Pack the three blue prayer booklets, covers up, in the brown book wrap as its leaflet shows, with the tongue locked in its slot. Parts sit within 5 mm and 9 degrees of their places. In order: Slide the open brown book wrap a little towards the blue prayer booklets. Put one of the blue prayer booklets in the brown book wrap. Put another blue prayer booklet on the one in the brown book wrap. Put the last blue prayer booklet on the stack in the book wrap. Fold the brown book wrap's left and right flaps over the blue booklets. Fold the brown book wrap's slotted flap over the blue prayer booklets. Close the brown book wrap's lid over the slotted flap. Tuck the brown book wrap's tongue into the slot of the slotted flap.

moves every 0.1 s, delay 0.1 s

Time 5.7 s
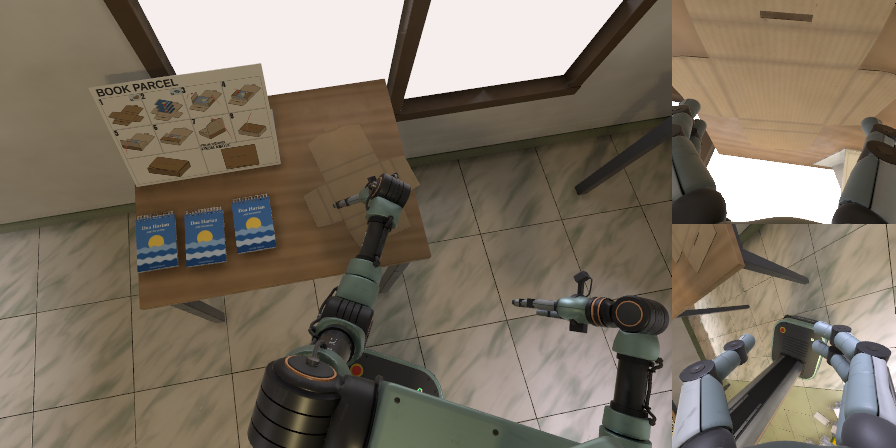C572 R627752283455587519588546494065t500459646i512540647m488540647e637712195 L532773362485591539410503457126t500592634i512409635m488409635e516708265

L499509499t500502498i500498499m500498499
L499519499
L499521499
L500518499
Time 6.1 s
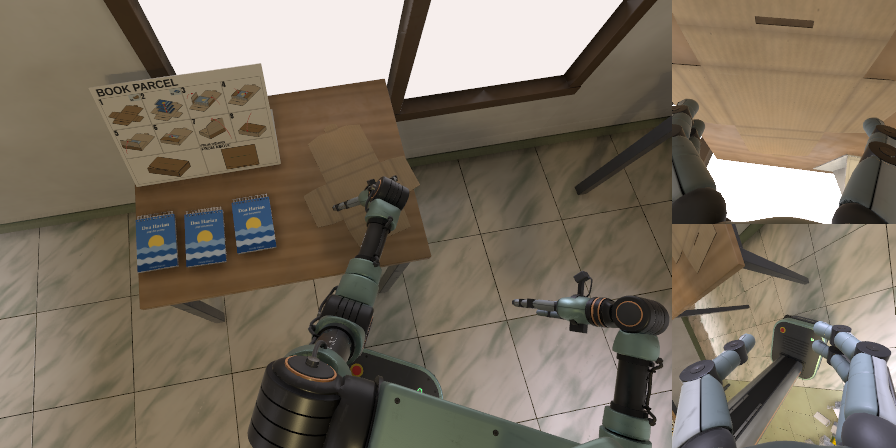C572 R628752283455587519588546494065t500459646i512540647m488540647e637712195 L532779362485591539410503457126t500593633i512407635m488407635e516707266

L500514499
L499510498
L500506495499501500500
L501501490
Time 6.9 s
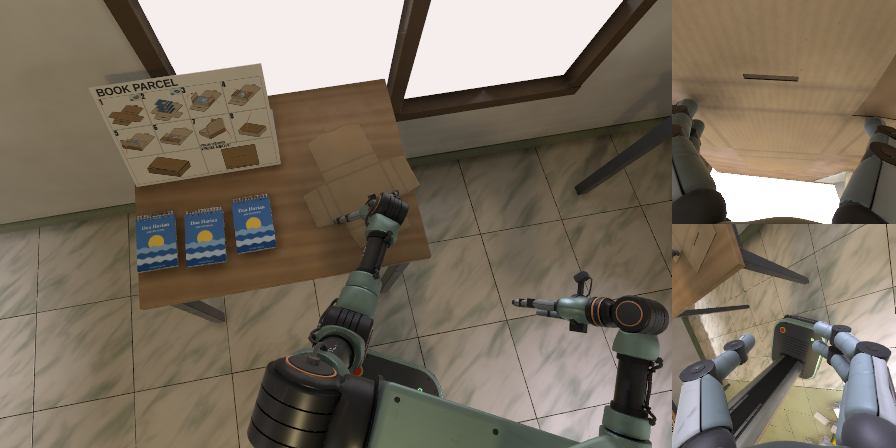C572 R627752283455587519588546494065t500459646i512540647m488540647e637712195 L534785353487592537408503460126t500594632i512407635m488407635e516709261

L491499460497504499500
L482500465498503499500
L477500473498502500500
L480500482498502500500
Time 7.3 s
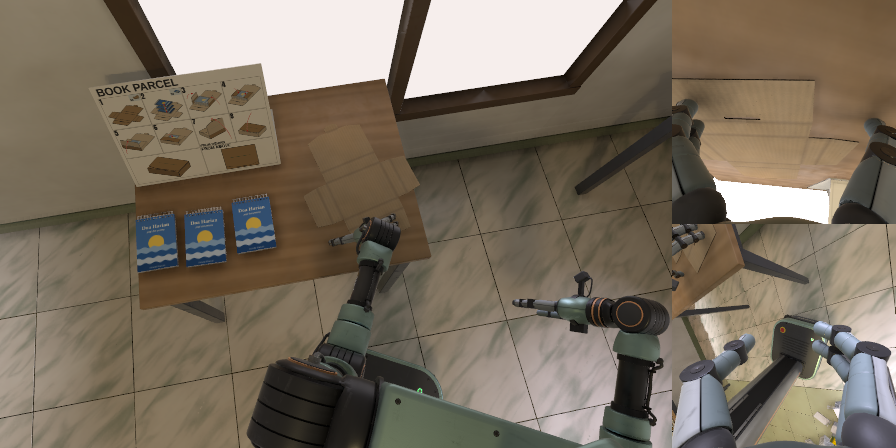C572 R628752283455587519588546494065t500459646i512540647m488540647e637712195 L530785336490594534407503464126t500594632i512407634m488407634e512714244

R499499499 L486500489
L492500494
R500499499 L496496497
L498493498
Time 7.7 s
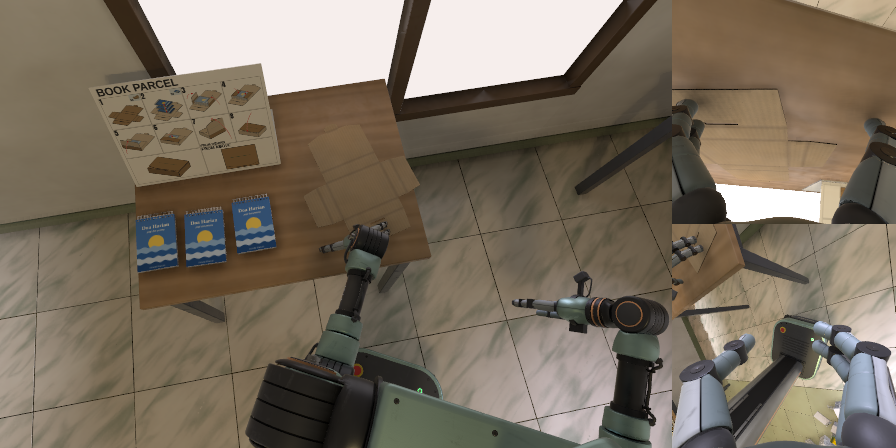C572 R627752283455587519588546494065t500459646i512540647m488540647e637712195 L524785332491594533406503466126t500594632i512407634m488407634e507715238

L500486499
L500480500
L499477500
L500479499
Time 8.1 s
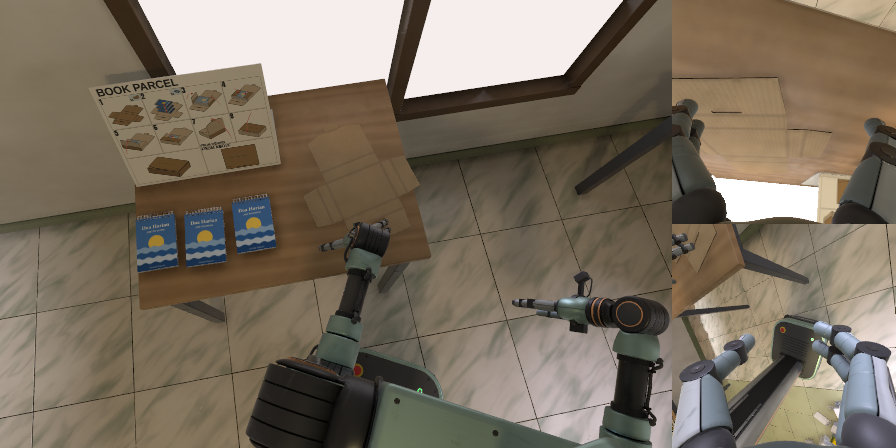C572 R627752283455587519588546494065t500459646i512540647m488540647e637712195 L524778332491594533406503466126t500594632i512407634m488407634e507715237

L500488499
hold
L499498500
hold
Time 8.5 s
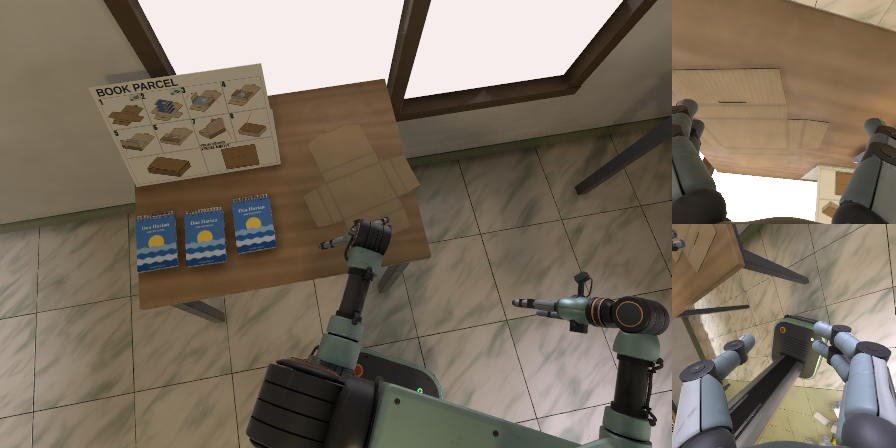C572 R628752283455587519588546494065t500459646i512540647m488540647e637712195 L524774332491594533406503466126t500594632i512407634m488407634e508715236

L500499501t500502499i500498499m500498499
L502501506
L504502513501499500500
L505503522502498500500
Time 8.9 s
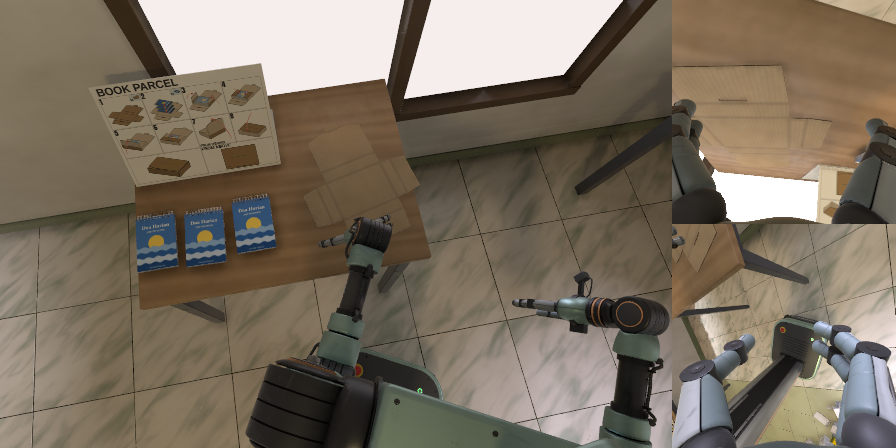C572 R627751283455587519588546494065t500459646i512540647m488540647e637712195 L525774334490594533406503465126t500595632i512405634m488405634e508715238

L507504527502498500500
L509505532502497501500
L510505535503497501500
L510505536503497500500
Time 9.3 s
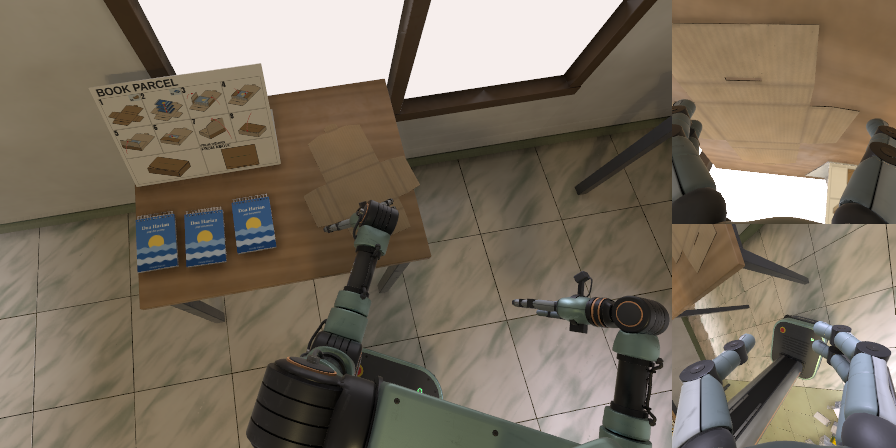C572 R627752283455587519588546494065t500459646i512540647m488540647e637712195 L528777347488593535408503462126t500596631i512405634m488405634e511713249

L508506532503497500500
L507507526
L505508518501499500500
L502507509501499500500
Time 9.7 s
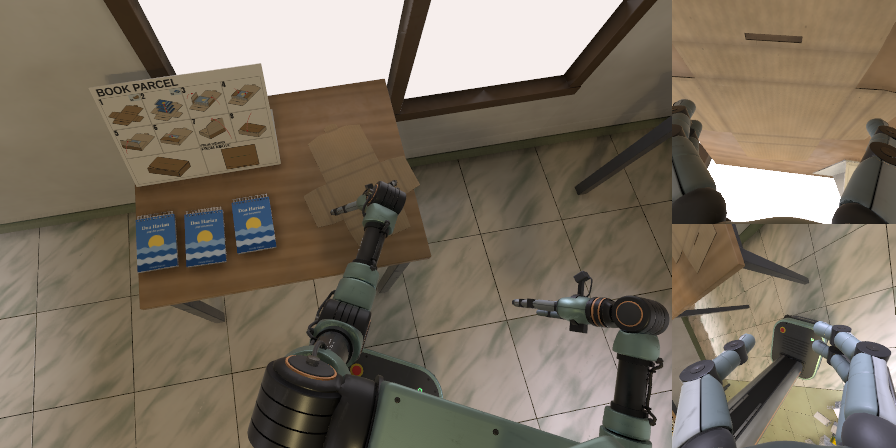C572 R627752283455587519588546494065t500459646i512540647m488540647e637712195 L532780361486592538409503459126t500596631i512405634m488405634e515708264

L500507502
L499508499
L499509498
L500506495
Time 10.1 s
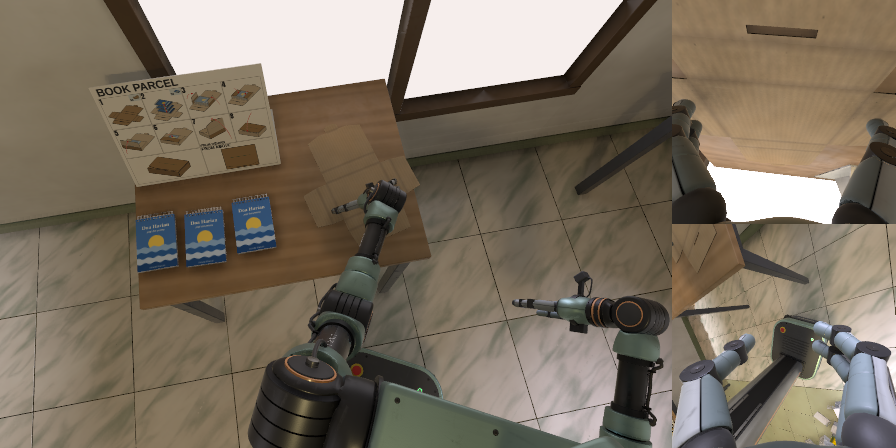C572 R627751283455587519588546494065t500459646i512540647m488540647e637712195 L532784362486591538409503458126t500596631i512405634m488405634e516706268

L502501491500501500500
L503499482499502500500
L504499473499502499500
L503499464498502499500
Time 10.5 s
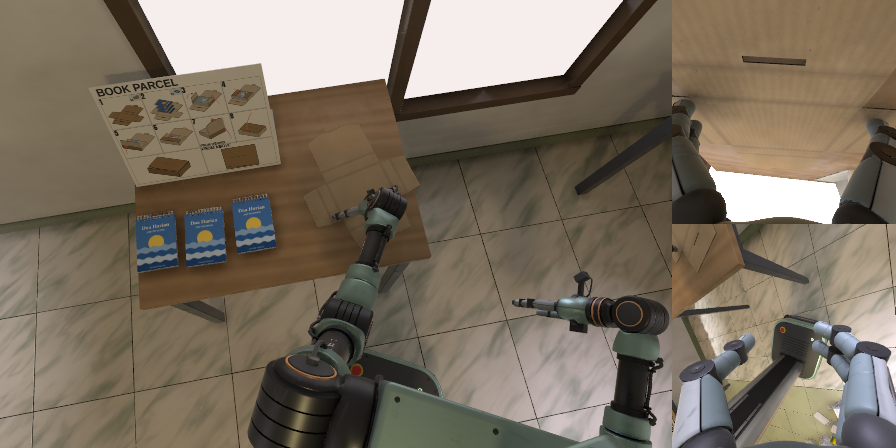C572 R628752283455587519588546494065t500459646i512540647m488540647e637712195 L533785357487592537409503459126t500596631i512405634m488405634e516708264

L501499459497503499500
L491499461497504499500
L482500465498503499500
L478500474498502500500
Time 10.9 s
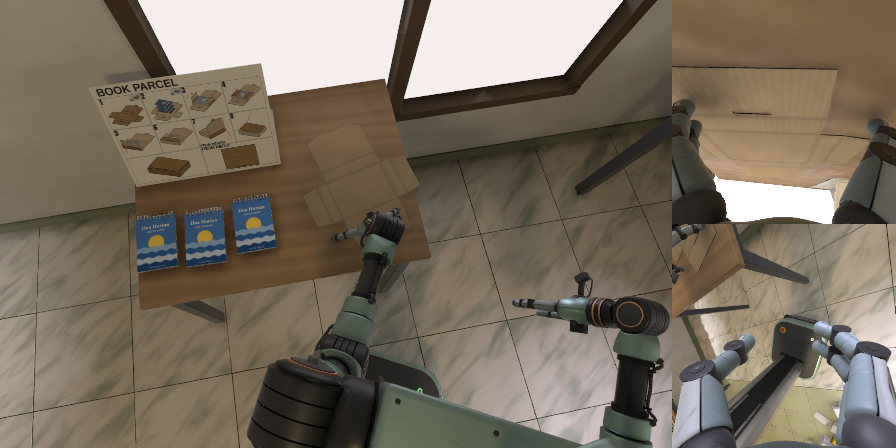C572 R628752283455587519588546494065t500459646i512540647m488540647e637712195 L532785340490593535407503464126t500596631i512405634m488405634e514713248

L481500483498502500500
L486500489
L492500494
L496497497
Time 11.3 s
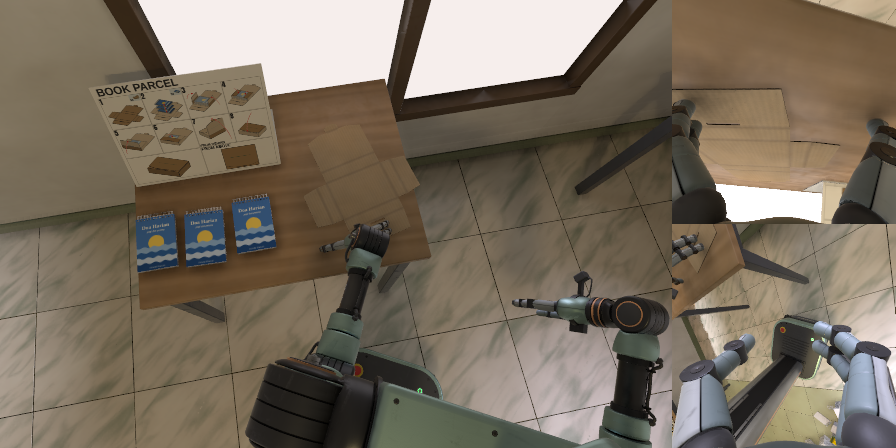C572 R627751283455587519588546494065t500459646i512540647m488540647e637712195 L525785333491594533406503466126t500596631i512405634m488405634e508715239

L498493498
L499486499
L500480500
L500477500
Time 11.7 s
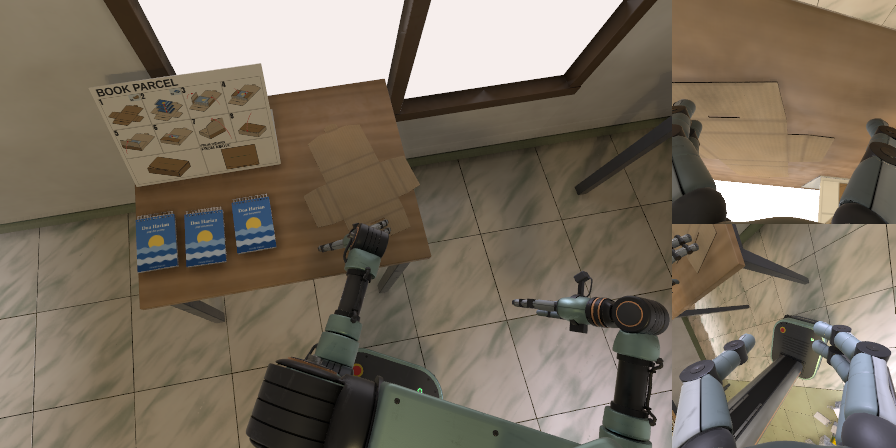C572 R627752283455587519588546494065t500459646i512540647m488540647e637712195 L524781332491594533406503466126t500596631i512405634m488405634e507715238

L499479499
L499487499
hold
L500499500
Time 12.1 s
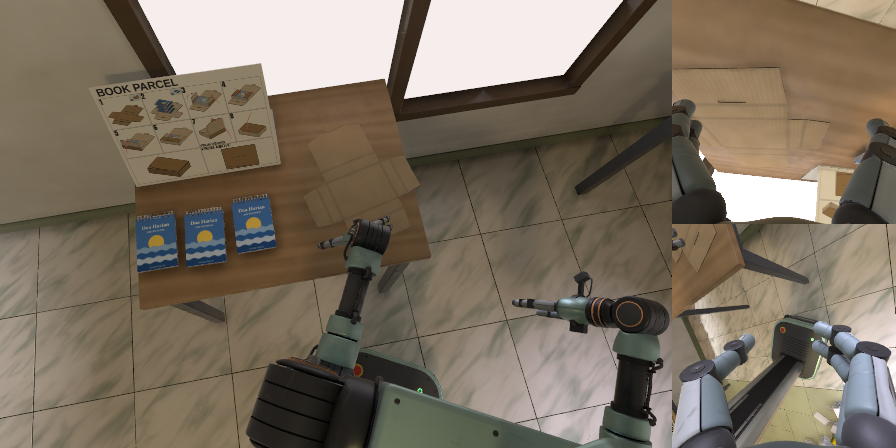C572 R627752283455587519588546494065t500459646i512540647m488540647e637712195 L524774332491594533406503466126t500596631i512405634m488405634e507715237

hold
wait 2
L501500506t500502498i500498498m500498498
L504502514501499500500
L506503522502498500500
